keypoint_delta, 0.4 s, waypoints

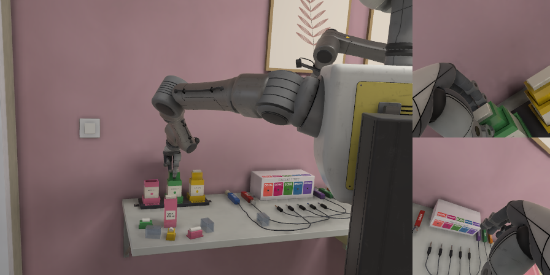R 390 108 1337, 0 100 0, 13 0 99, 104, tips 9 -10 133, 25 112 135, 7 113 135, -11 113 131. L -122 428 1526, 1 100 0, 30 0 -95, 19, tips 15 -31 134, 26 -65 136, 6 -66 135, -11 -47 60. Camera 563, 1 17 99, 100 -5 0

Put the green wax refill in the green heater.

R501499499500501500500501500 L501506499494501515503500486t499477493i498513496m500510496r500501500
